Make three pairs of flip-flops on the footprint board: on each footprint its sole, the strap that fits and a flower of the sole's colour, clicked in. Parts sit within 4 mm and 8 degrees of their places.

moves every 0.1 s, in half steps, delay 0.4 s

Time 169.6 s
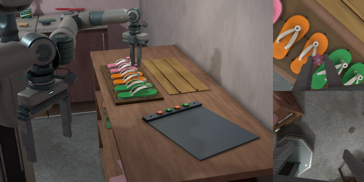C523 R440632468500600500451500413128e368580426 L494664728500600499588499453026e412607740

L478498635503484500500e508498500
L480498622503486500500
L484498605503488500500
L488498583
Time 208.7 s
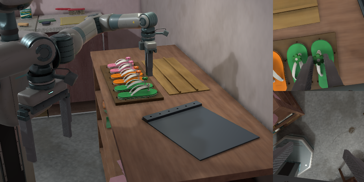C523 R441632468500600500451500413128e368579426 L511663688500600500522500403026e443610737

L494536500
L497534500
L497528500
L497524500
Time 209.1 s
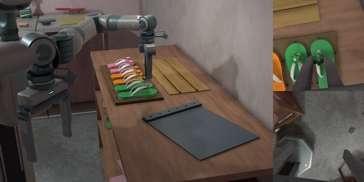C523 R440632468500600500451500413128e368579426 L510667687500600500522500403026e442609737

L497524500e504508499
L497524500
hold
hold
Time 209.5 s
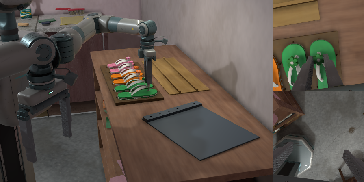C523 R440632468500600500451500413128e368579426 L510673687500600500522500403026e441609737

hold
hold
L499508501
L499500501499500501511
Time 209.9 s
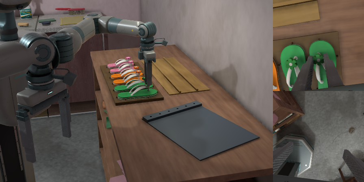C523 R440632467500600500451500413128e368579426 L510675687501600500522500403026e441610737

hold
L499496501
hold
L496494498
hold
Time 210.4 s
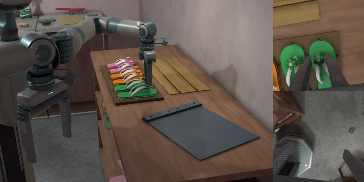C523 R440632468500600500451500413128e368579426 L510675687500600500522500402037e441610737

hold
hold
L497474500
L497448500
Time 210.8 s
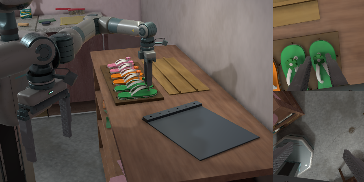C523 R440632468500600500451500413128e368579426 L510675688500600500522500403037e441610737

L496416498
L490398495
L479398489
Re500500500 L470412484e506474497
L467436481e500464497
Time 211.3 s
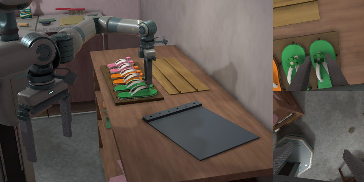C523 R440632468500600500451500413128e368579426 L510672687500600500522500403037e441610737

L470456484501500501540e494462500
L479476489501500501540e499474499
L488488495500500500540
L496496498500500500527
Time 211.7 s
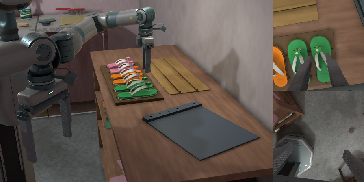C523 R440632468500600500451500413128e368579426 L508657686500600500522499403037e442608737

L497498500
hold
hold
hold
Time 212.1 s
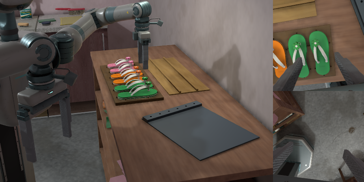C523 R440632468500600500451500413128e368579426 L504650684500600500522500402082e441603737

hold
hold
hold
hold
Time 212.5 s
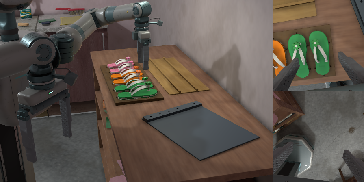C523 R440632468500600500451500413128e368579426 L504650684500600500522500402100e441603737

hold
hold
hold
hold
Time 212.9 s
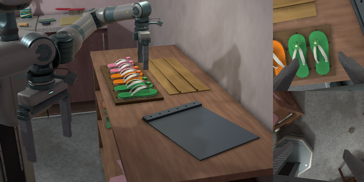C523 R440632468500600500451500413128e368579426 L504650684500600500522500402100e441603737

done
